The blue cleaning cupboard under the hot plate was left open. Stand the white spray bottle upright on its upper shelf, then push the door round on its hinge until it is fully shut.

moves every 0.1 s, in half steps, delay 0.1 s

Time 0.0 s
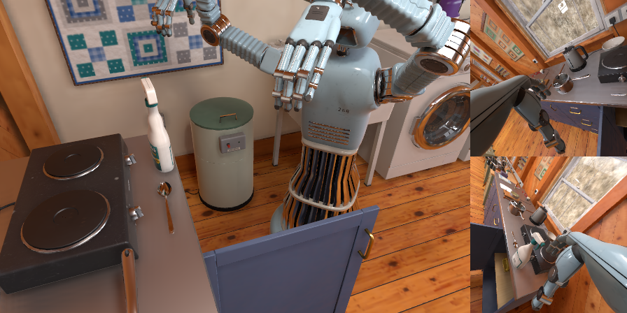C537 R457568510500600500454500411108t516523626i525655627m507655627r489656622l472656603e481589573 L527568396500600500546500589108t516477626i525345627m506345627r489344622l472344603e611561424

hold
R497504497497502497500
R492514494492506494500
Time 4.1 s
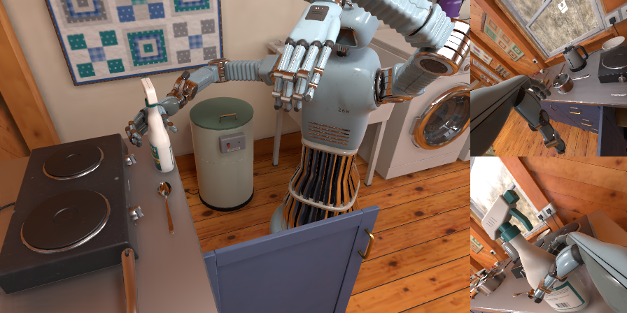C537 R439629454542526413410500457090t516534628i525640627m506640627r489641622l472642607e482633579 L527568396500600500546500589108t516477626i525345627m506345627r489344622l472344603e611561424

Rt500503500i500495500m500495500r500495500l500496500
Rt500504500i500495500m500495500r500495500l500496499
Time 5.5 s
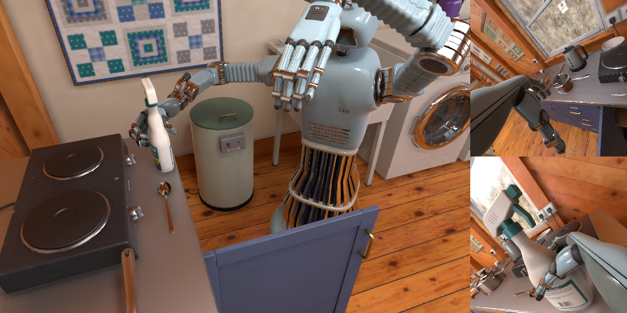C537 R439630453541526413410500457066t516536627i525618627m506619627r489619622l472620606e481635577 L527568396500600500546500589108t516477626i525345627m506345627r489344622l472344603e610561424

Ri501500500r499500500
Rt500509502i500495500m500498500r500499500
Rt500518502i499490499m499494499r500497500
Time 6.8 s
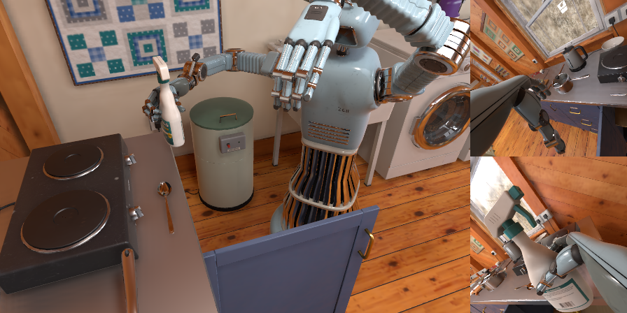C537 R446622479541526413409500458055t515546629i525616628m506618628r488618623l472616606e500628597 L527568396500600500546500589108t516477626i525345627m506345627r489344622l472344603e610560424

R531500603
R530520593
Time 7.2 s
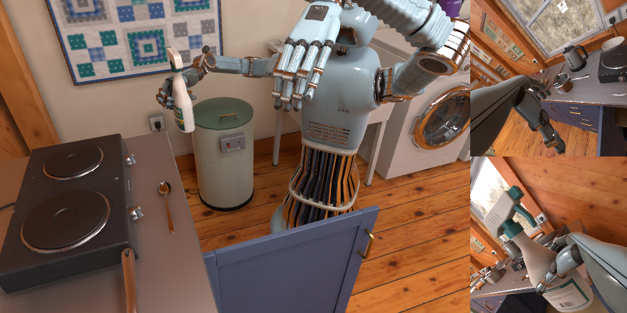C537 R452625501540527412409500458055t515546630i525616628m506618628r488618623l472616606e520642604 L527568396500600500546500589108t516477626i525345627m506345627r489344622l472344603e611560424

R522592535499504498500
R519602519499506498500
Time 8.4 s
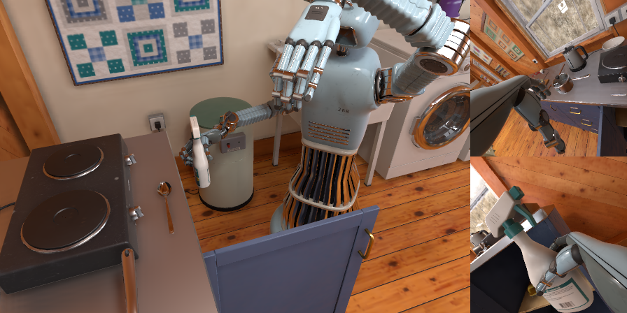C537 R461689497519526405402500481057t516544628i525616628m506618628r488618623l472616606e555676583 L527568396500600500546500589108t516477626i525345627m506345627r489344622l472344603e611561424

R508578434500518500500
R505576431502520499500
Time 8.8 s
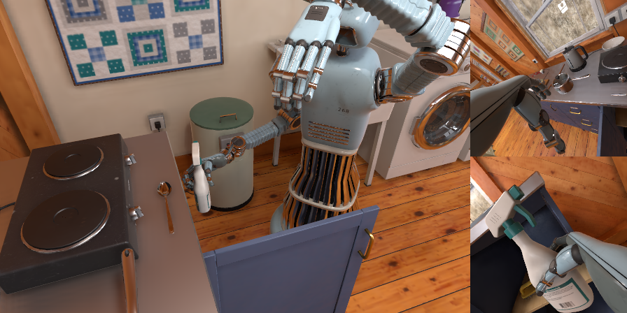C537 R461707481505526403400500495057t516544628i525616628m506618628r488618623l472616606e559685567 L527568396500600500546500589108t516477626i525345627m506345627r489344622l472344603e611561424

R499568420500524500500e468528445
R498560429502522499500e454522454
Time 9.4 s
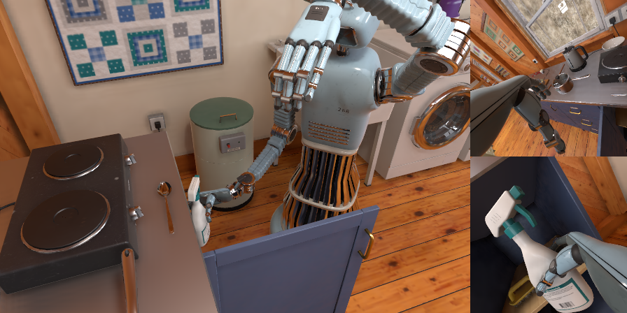C537 R459726459482526405402500519057t516544628i525616628m506618628r488618623l472616606e548693550 L527568395500600500546500589108t516477626i525345627m506345627r489344622l472344603e611561424

R500502494500502500500e492500494
Re499500498
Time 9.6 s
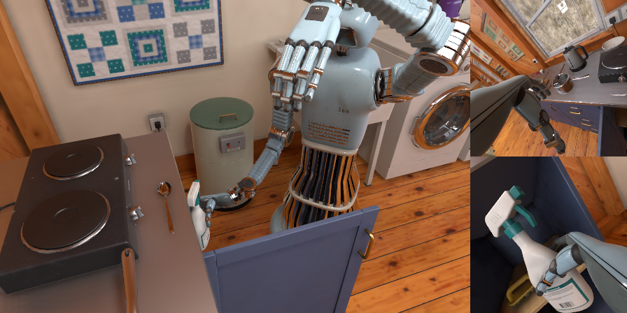C537 R459728457480526406402500521057t516544628i525616628m506618628r488618623l472616606e545693548 L527568395500600500546500589108t516477626i525345627m506345627r489344622l472344603e611561424

hold
hold
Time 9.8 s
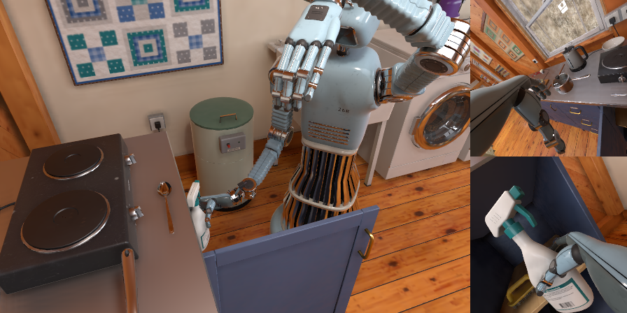C537 R459728456479526406402500522057t516544628i525616628m506618628r488618623l472616606e545693548 L527568396500600500546500589108t516477626i525345627m506345627r489344622l472344603e611560424

hold
R501496502
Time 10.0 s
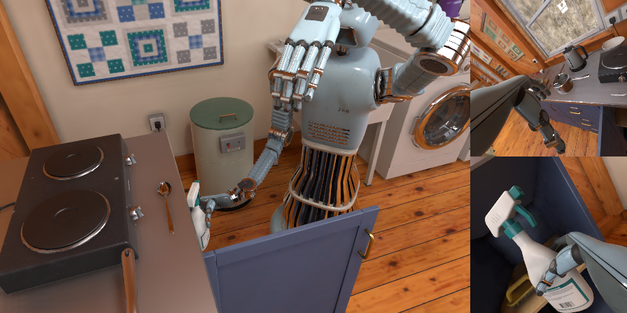C537 R459728456479526406402500522057t516544628i525616628m506618628r488618623l472616606e545693548 L527568396500600500546500589108t516477626i525345627m506345627r489344622l472344603e611561424

R501496504
hold
hold
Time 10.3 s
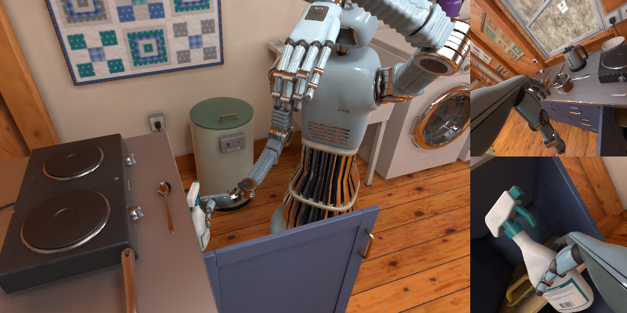C537 R459728457479526406402500522057t516544628i525616628m506618628r488618623l472616606e545693548 L527568396500600500546500589108t516477626i525345627m506345627r489344622l472344603e611561424

hold
R483496493500502500500e480502492
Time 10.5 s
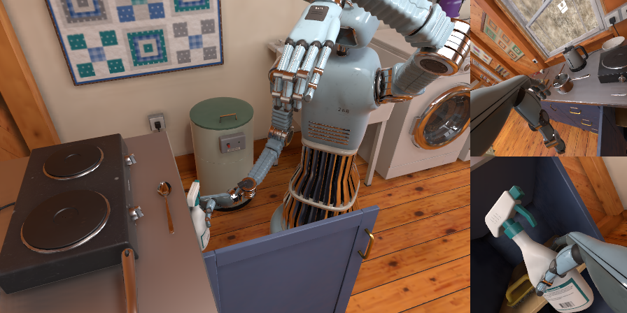C537 R459728457479526406402500521057t516544628i525616628m506618628r488618623l472616606e545693548 L527568396500600500546500589108t516477626i525345627m506345627r489344622l472344603e611561424

R461496483500506500500e456504483
R437498474500508500500e429504470
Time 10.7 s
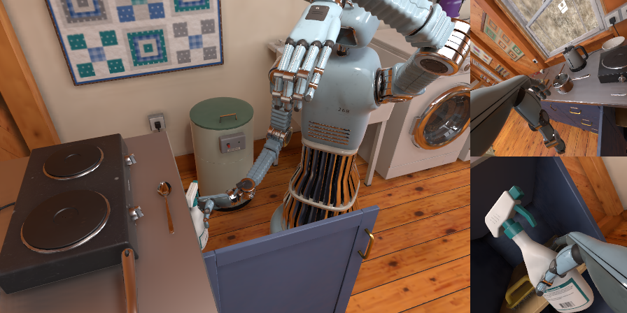C537 R456728456478526406403500523057t516544628i525616628m506618628r488618623l472616606e543693548 L527568396500600500546500589108t516477626i525345627m506345627r489344622l472344603e611561424

R421500469502512499500e413498459
R412496468502514499500
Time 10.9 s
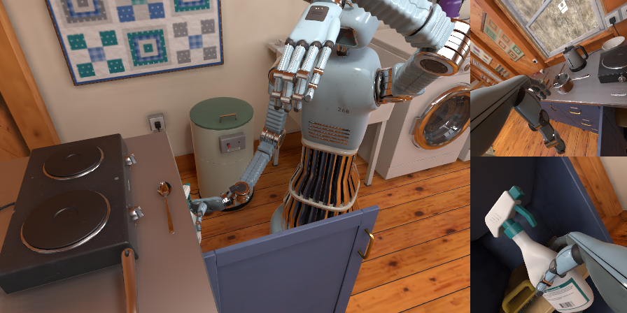C537 R448729452474525407404500526057t516544628i525616628m506618628r488618623l472616606e536694545 L527568395500600500546500589108t516477626i525345627m506345627r489344622l472344603e611561424

R412498468502514499500
R413500465500512500500
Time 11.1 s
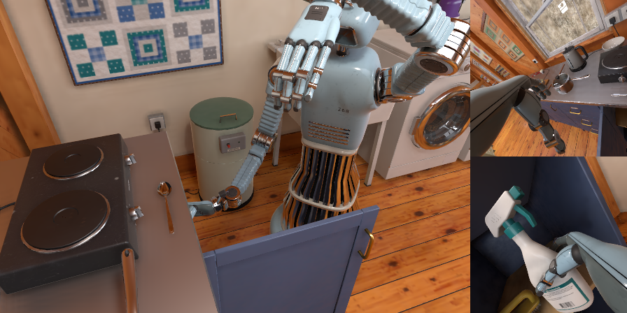C537 R438729449469526408405500532057t516544628i525616628m506618628r488618623l472616606e527693538 L527568396500600500546500589108t516477626i525345627m506345627r489344622l472344603e611560424

R416502466500512500500t500516500i498485497m501492498l499498501
R433510474501512497500
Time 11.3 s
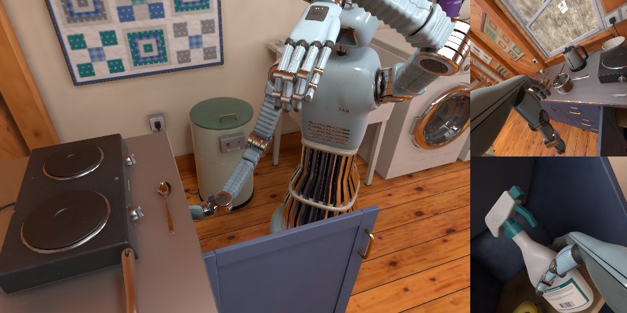C537 R428729445465525410407500536057t516544628i525616628m506618628r488618623l472616606e520692530 L527568395500600500546500589108t516477626i525345627m506345627r489344622l472344603e611561424

R450520483501510497500
R474524490
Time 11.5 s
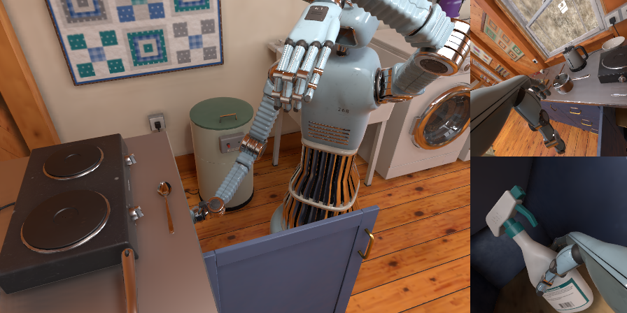C537 R421731442462525411408500539057t516544628i524616628m507618628r488618623l471616607e514690521 L527568395500600500546500589108t516477626i525345627m506345627r489344622l472344603e611561424

R489522497
R498514501
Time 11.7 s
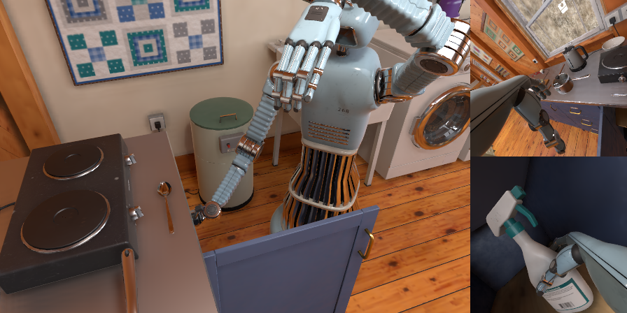C537 R418734441461525411408500540057t516544628i524616628m507618628r488618623l471616607e511687515 L527568395500600500546500589108t516477626i525345627m506345627r489344622l472344603e611561424

hold
hold
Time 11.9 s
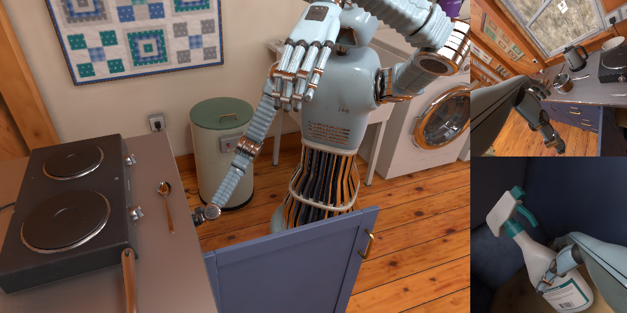C537 R418736441461526412409500541057t516544628i524616628m507618628r488618623l471616607e510686514 L527568395500600500546500589108t516477626i525345627m506345627r489344622l472344603e611561424

hold
R503500501
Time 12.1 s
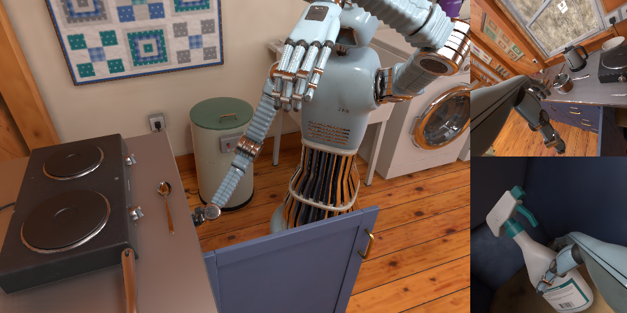C537 R418736441461526412409500541057t516544628i524616628m507618628r488618623l471616607e510686513 L527568396500600500546500589108t516477626i525345627m506345627r489344622l472344603e611560424

R503504501
R500506500
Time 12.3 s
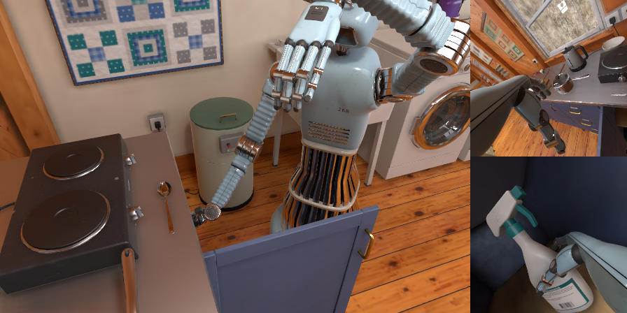C537 R418736441461526412409500541057t516544628i524616628m507618628r488618623l471616607e510686513 L527568396500600500546500589108t516477626i525345627m506345627r489344622l472344603e611560424

R500506500l501499500
R500506500
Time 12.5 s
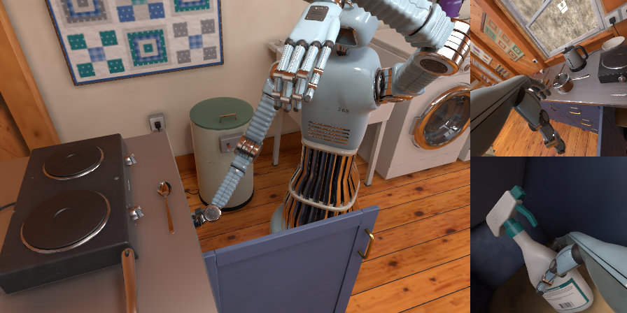C537 R418737441461526412409500541057t516544628i524616628m507618628r488618623l471616607e509686512 L527568396500600500546500589108t516477626i525345627m506345627r489344622l472344603e611560424

R501512502
R501496502
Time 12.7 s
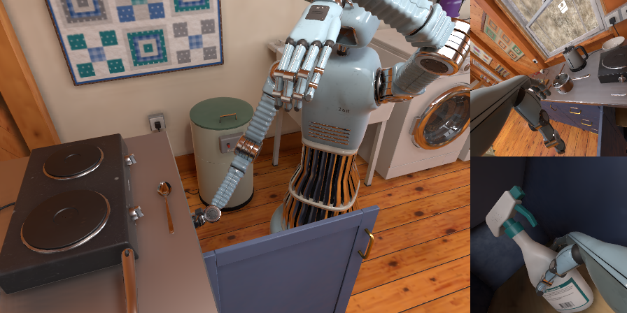C537 R418737441461525412409500540057t516544628i524616628m507618628r489618623l472616607e509685511 L528568396500600500546500589108t516477626i525345627m506345627r489344622l472344603e611560424

hold
hold
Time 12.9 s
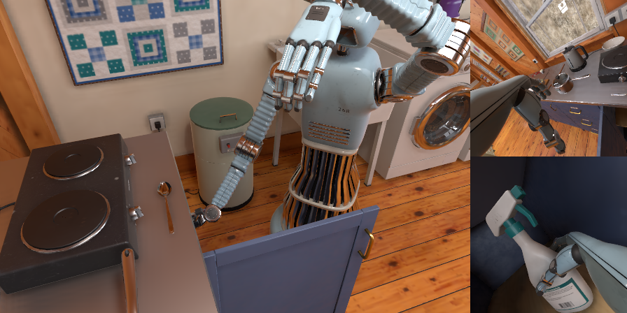C537 R418737441461526412409500541057t516544628i524616628m507618628r489618623l472616607e509686512 L527568395500600500546500589108t516477626i525345627m506345627r489344622l472344603e611561424

hold
hold
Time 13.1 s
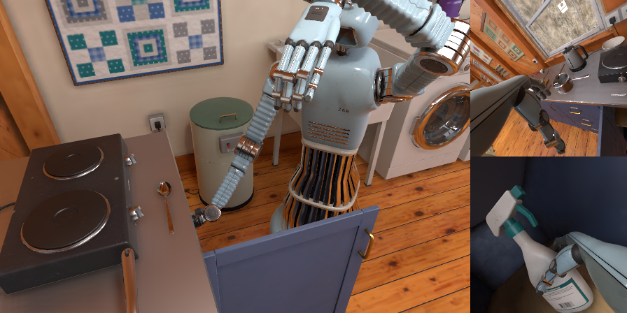C537 R418737441461526412409500541057t516544628i524616628m507618628r489618623l472616607e509686512 L527568395500600500546500589108t516477626i525345627m506345627r489344622l472344603e611561424

hold
R500498500t500509501i499490499m500495499r500497499 L506508498500502500500
Rt500502500i500498500m500499500r500499500l500499500 L513522494499506498500
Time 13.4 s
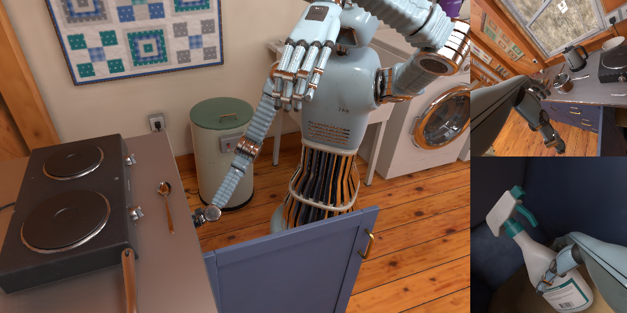C537 R418737441461526412409500541057t516544628i524616628m507618628r489618623l472616607e509686512 L527568396500600500546500589108t516477626i525345627m506345627r489344622l472344603e611561424

Rt500498500i500502500m500502500r500502500l500502500 L520536489499510496500
R503500501t500496500i500504500m500504500r500504500l500504500 L522546489501512496500
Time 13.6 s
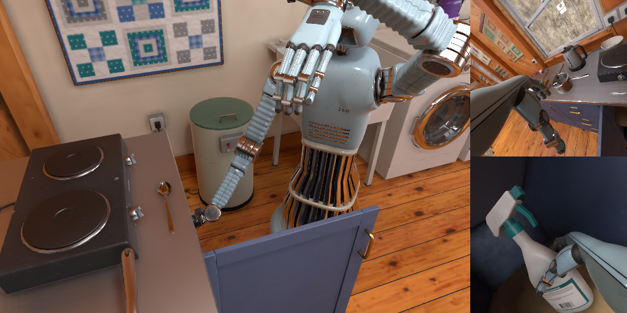C537 R418737441461526412409500541058t516543628i524617628m507618628r488618623l472616607e509686512 L528570395501600500548500588108t516477626i525345627m506345627r489344622l472344603e613562422

R505500509t500493499i500511500m500511500r500509500l500512500 L527554485500514494500
R509500520t500485499i500529498m500526499r500526500l500531499 L530562482500516494500
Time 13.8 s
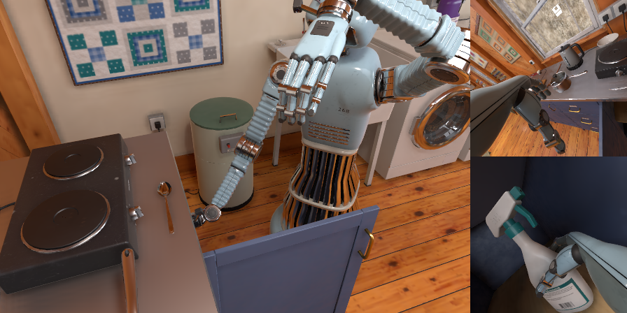C537 R418737441461526412409500540062t516541628i524619628m507620628r488620623l472618607e509686512 L531575394502600499552499585108t516477626i525345627m506345627r489344622l472344603e617565420

R516498537t501481497i501524499m500524499r500525500l500529499 L533572479500518494500
R525496551t500483497i501517499r500518499l501519498 L535578478499520492500e558542479
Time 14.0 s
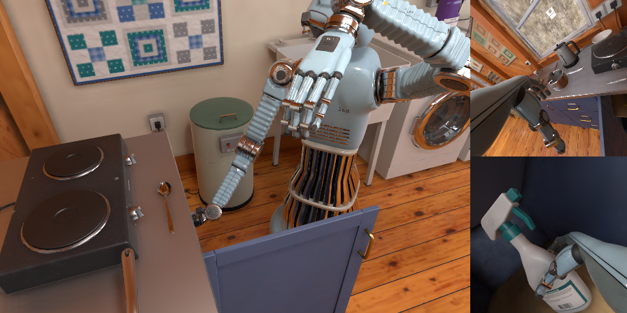C537 R419737443461526412409500541079t516535628i524630628m507631628r488630624l472631608e510687515 L534582391505600499557498582108t516477626i525345627m506345627r489344622l472344603e622569417

R535496569t500496499 L537580478499520492500e560540485
R546496576t500506500 L539580479501520491500
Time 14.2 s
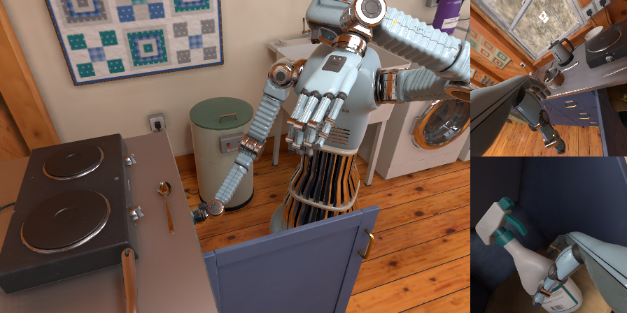C537 R421737448461527412409500541107t516523626i525645627m507646627r488646623l472650606e514690522 L538591389508600498563497577108t516477626i525345627m506345627r489344622l472344603e628574414

R566496561499502503500t500510503 L539582479501520491500
R584496538t500507502m499500500e563512557 L537582478499520492500
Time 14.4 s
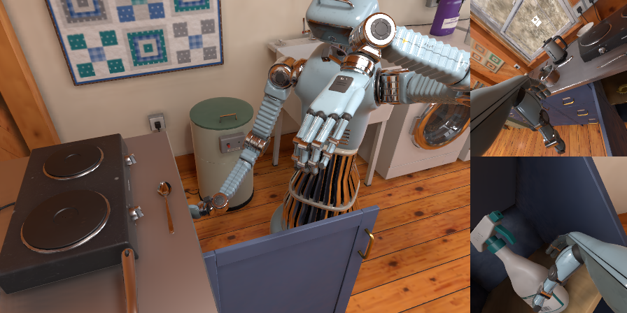C537 R426736457461527412409501541107t516524627i525647627m507647627r488647623l472650606e520692532 L542600386511599497569495572108t516477626i525345627m506345627r489344622l472344603e635579412

R593494522498502501500e547504554 L537582478499520492500
R594494518498502501500e531498551 L536582480499520492500
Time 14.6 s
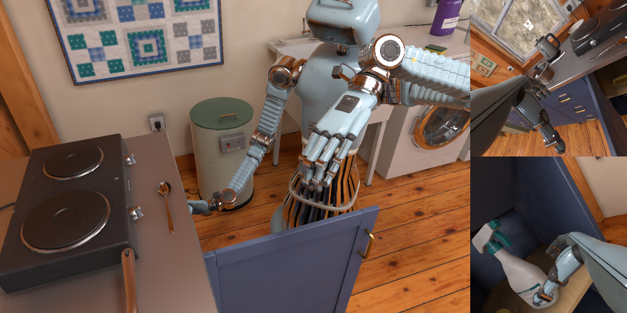C537 R435736462460526412409500542101t516530628i525647627m507647627r488647623l473650606e527693538 L547610384514599496574493566108t516477626i525345627m506345627r489344622l472344603e641584412

R584494534500504500500t500501500e531494555 L532584483499520492500
R572494554500504500500e533490563 L529586484499518492500
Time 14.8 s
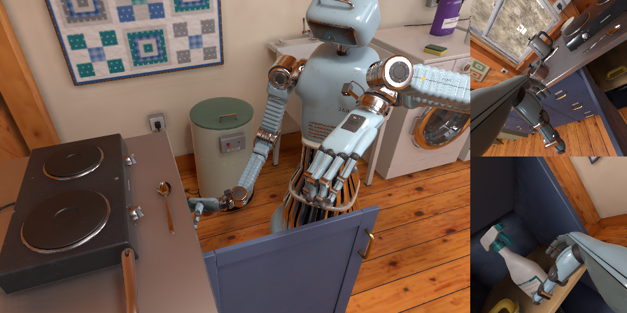C537 R446735464458526413410500543100t516530629i525647627m506647627r488647623l473650606e531693544 L551619381517598494579490560108t516477626i525345627m506345627r489344622l472344603e647589412

R551492574498504501500e531484570 L524588490499518492500
R530488587499504503500 L521590493500518494500
